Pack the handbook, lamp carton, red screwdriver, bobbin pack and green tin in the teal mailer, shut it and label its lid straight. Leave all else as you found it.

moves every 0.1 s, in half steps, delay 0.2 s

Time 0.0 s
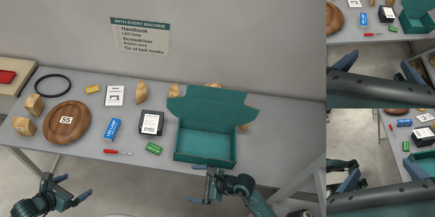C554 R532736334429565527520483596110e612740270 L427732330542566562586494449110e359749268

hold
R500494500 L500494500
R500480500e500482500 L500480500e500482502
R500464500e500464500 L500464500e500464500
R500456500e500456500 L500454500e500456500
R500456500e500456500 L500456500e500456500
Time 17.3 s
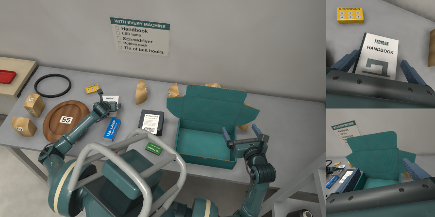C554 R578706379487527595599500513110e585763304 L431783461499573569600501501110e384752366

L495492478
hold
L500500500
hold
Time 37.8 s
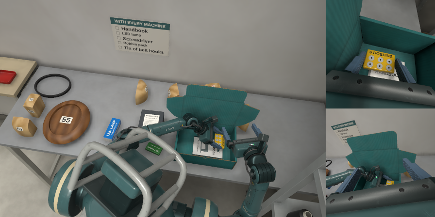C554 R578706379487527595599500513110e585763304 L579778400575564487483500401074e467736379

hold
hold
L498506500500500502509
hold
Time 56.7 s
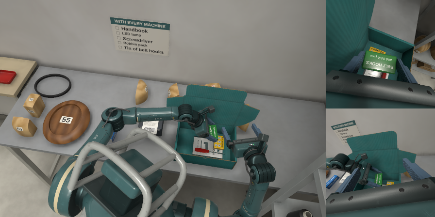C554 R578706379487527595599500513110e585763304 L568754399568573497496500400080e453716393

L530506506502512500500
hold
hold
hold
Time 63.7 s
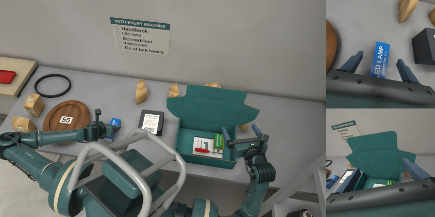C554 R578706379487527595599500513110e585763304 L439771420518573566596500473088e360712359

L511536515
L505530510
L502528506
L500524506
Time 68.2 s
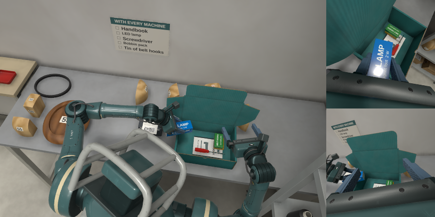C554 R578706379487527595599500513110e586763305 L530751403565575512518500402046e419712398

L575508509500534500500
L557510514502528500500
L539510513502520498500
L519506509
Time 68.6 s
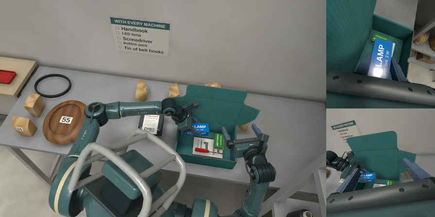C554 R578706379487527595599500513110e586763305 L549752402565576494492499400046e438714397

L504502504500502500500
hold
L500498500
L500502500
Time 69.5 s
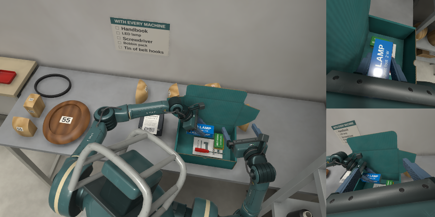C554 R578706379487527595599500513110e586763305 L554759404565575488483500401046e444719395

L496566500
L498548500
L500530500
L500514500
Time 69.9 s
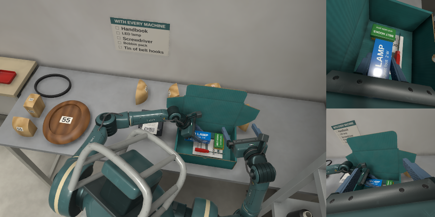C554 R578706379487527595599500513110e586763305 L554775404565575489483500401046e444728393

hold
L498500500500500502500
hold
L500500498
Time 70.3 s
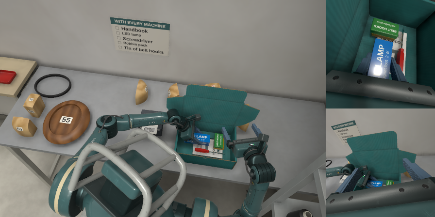C554 R578706379487527595599500513110e586763305 L554779404565575489483500401046e444730392

hold
L500500500500500500508
hold
hold
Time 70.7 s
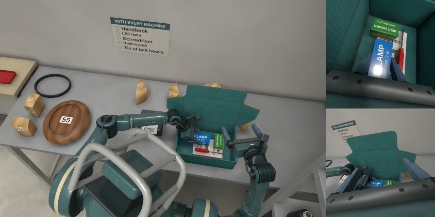C554 R578706379487527595599500513110e586763305 L553779404565575489484500401046e444730392

hold
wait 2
L500472500
L502442500
L502422500
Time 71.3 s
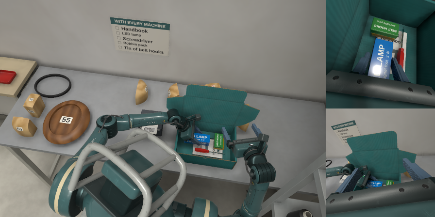C554 R578706379487527595599500513110e586763305 L553779404565576489484500401054e444729393

L500420498
L500430500
L500448500
L500472500
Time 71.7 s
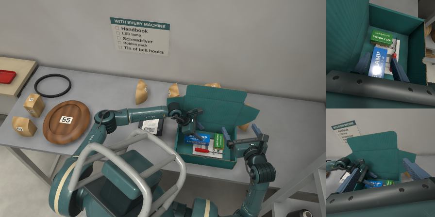C554 R578706379487527595599500513110e586763305 L554764404565576489484500401054e444722395

L500492500
hold
L500500500
hold
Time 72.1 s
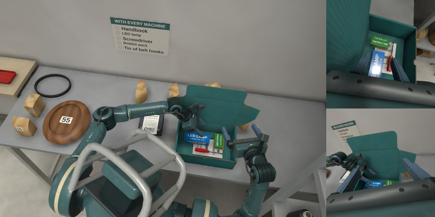C554 R578706379487527595599500513110e586763305 L554757404565576489484500401054e444719395

B498504496
B496511490
B494519483
B493526477
B492530473
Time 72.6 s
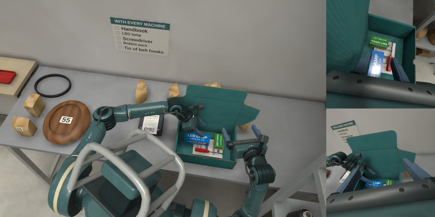C554 R578706378489527595599500512110e584763303 L553757403564576489482500402054e443719396

B492532472
B492531472
B492528475
B493522479
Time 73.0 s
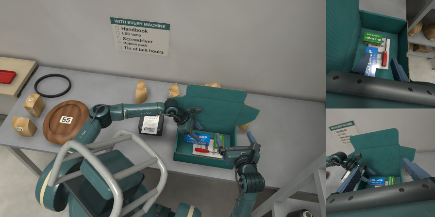C554 R571706370496527596600500504110e571763296 L548757397563576484475500403054e438719399

B495516485
B498508493
hold
hold
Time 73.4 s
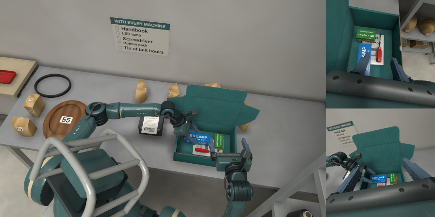C554 R565706364502527596600500498110e561763290 L544757393562576480469500405054e434719402

hold
hold
hold
hold
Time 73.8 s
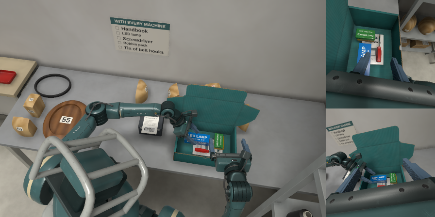C554 R565706364502527596600500497110e560763290 L544757393562576479469500405054e434719402

R521510515500500500460 L475484510500498500480
R540522531498500500460 L445466522500496498500
R553530545498498500460 L426454531500494496500
R559532548498498500462 L418450531498494496500
R563532550496498500500e501496516 L416446534498494496500
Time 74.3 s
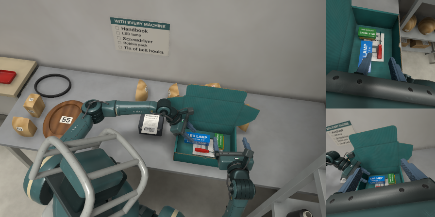C554 R569708368502528596600500497096e560764290 L539754395563575481470500405040e428717404

R564532552 L416446536500494496500
R564530556498500498500 L416446540500494498500
R562530558496500498500 L417448542498494498500
R562528560 L419448545498494496500
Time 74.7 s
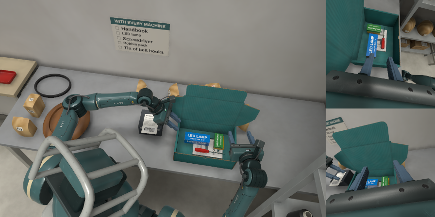C554 R582715379500530595600501500060e560763293 L520742402566573483475501403034e409713408

R560526560498500500500e510478537 L423448551500496496500
R560526556498498500500e511474539 L436448562500496498500
R562526552496498498500e512470537 L451450571498494498500
R561528546e512470533 L479464578498494496500
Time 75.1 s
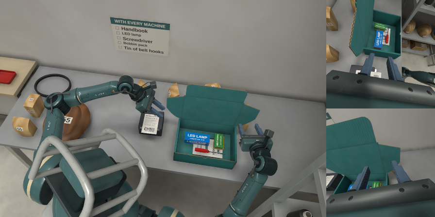C554 R596722392499532595600500501058e563758299 L503731413569571486479500402034e392710407

R553526541498500500500e510472529 L507482576500494496500
R531524538e504480526 L527508544
R510518535e495490522 L531526512
R499510522 L520524499
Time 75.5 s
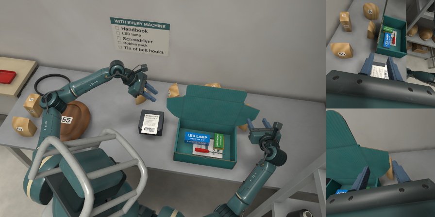C554 R608728403498534594600500503058e565752307 L497723429571569488484500401034e392708407

L506510500
hold
hold
R503502510498490500500 L516510497
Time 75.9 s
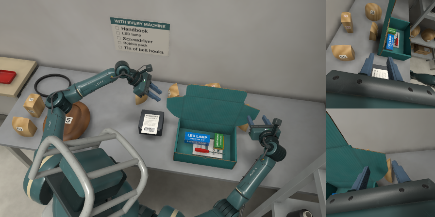C554 R609730408498534594600500502058e565751310 L502727430571569489484500401034e396709407

R505502522498480500500 L530518494
R508502526500476500500 L536522494
R505504522500474500500 L534520494500502500500
R499504518500474500500 L530522494
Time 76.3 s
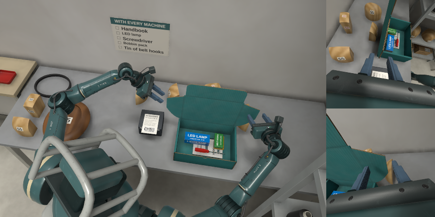C554 R609731411488535593599500512058e566747312 L506729429571569489484500401034e398710407

R493506516500474500500 L528524494
R491508515500474500500 L524524496
R493508512498476498500 L522522497
R494506506498486498500 L514514499
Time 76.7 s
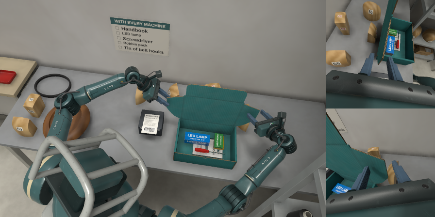C554 R609731415470534589595500532058e569735319 L512734428571569488483500401034e404712408

R496502502500496500500 L506506500
hold
hold
L498500500500500500466
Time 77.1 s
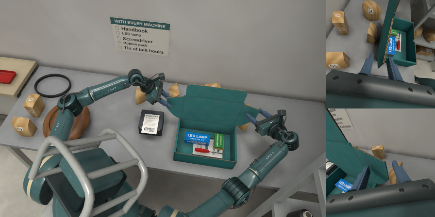C554 R607732416462534586591500541058e570726323 L515737428571569488483500401034e406713408

hold
hold
hold
hold
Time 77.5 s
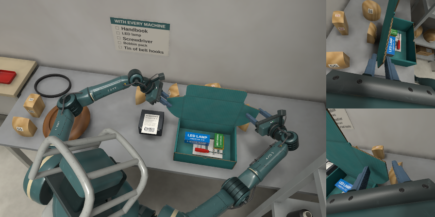C554 R607732416462534586591500540058e570726323 L515737428571569488483500401013e406713408

hold
hold
hold
R500500500500502500500 L500500500500498500500
R492502501500512500500 L500500496500490500500
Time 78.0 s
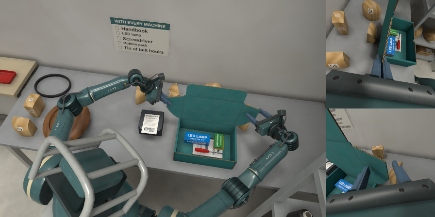C554 R607732416462534586591500540058e570726323 L515737428571569488483500401002e406713408

R484504501500522500500 L499500490500480502500
R480504499500526500500 L501498486500474500500
R488500497502526500500e478566477 L501498482498470500500
R495498492502528500500 L501500480498466502500
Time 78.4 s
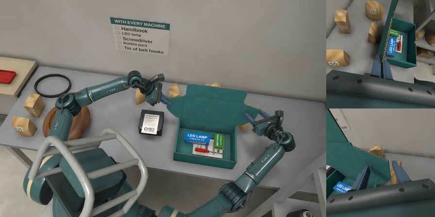C554 R606733416470535589595500532058e568736319 L515737427572569493491500400002e404713408

R495498490502528500500 L505500478498464502500
R493498488502528500500 L507500478498462502500
R493498488500528500500 L509500477498462502500
R491498491500526500500 L509502479498464502500
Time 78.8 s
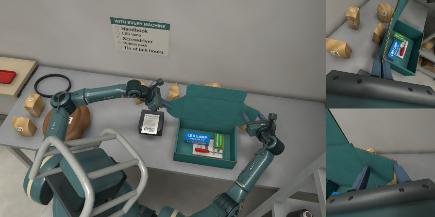C554 R605733414490534593599500511058e564748314 L515737423571569512516500401002e401709408

R489498491502526500500 L511502479498464502500
R487498491502524500500 L513502479498464502500e542486501
R483500487502518500500e476526494 L515504479496464502500e550484499
R477500483500512500500 L517504479496464502500
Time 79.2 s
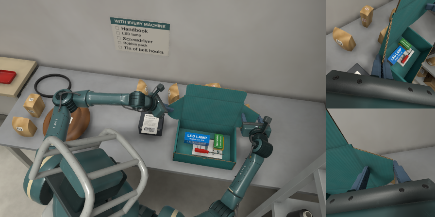C554 R604733411513534593599500486059e560756309 L516736419564569535547500412002e407705408

R469504480 L519506479498464502500
R465502482500500500500 L519506481498466502500
R463504482 L519506481496466502500
R463504484 L521508483496466502500
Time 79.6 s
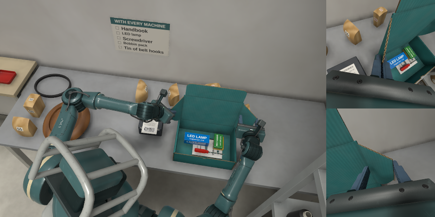C554 R601733407521534592597500477059e557761307 L518736416553569550568500427002e416703407

R463506484 L521508485496466502500
R467506484 L519508487496470502500
R481504491 L513508491
L508508493494498500500
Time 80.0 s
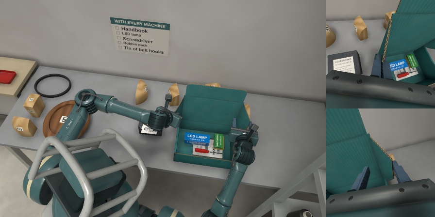C554 R593733403521534592597500477058e554765303 L521736413537568563586501449002e430702404

R498500502
hold
R500500502500498500460 L508508493498502500516
R502500502498498500460 L521508489502500498500
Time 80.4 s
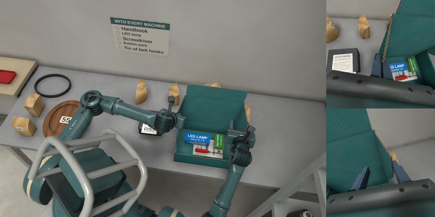C554 R590734402521534592597500477058e553766302 L523736412532568566590500456002e434701403

R502500502498498500460 L533506486508500495500
R502500502498498500460 L530500492512500493500
R500500500500498500463 L522498497513500491500
L520496501515502491500
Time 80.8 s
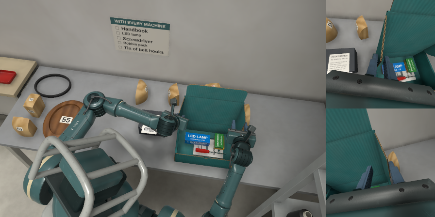C554 R591734402520535592598500479032e554765302 L527736410533564570590500456019e439702401

R500502500500500500500 L516496501516502493500
L510496501
R498502498 L504500498
R495506492502500498500 L499502492504500500500
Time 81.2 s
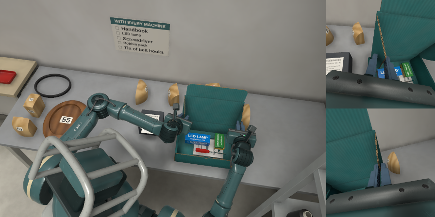C554 R591734402520535592598500479003e554765302 L530736410537554576590500456019e441702400

R493512482506498498500 L497508482508500499500
R492522472510498497500 L496514472510500499500e514502493
R492532464512498497500 L498522466512500497500e519490489
R492542462510498497500 L498528462514500497500e525482484
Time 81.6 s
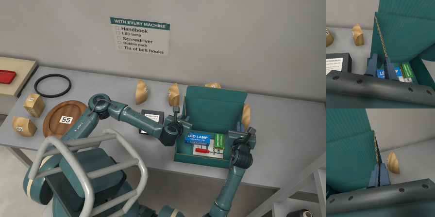C554 R591734400521531593598501478002e552767299 L530736408537551577590501456019e442703399

R492548462510498497500 L496532462516500499500e531482480
R492554466510498497500 L496536462516500499500e533484478
R494560470510498497500 L498538464516500499500e536486474
R494564476510498497500 L498542468516500499500e540490469
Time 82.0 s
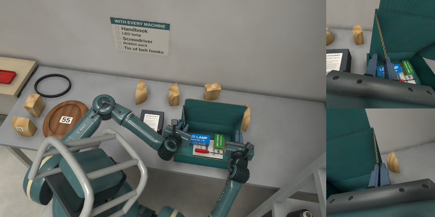C554 R589741391521516596598502478002e543776285 L529743400538541583590504457019e449699395

R495564482508498497500e467512458 L498540474516500499500e540496467
R495562488504500498500e474508468 L499538480514500499500e536500470
R498554494500500498500 L495528480510500499500e525506478
R498538498496500498500 L488504469506500500500e517500485
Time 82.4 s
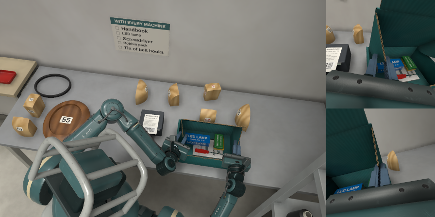C554 R589751385520502598598503480003e536779275 L528751393539530587590508457019e458698388

R500524502 L481484455
L481476453
L486482463e509484487
L493490482e507480488
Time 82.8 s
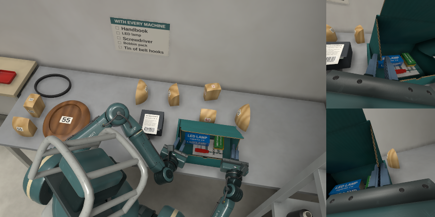C554 R588755385520500598598504480002e536778272 L525751386539526588590509457019e460698385

Le502492496
hold
R502512502494502498500
hold
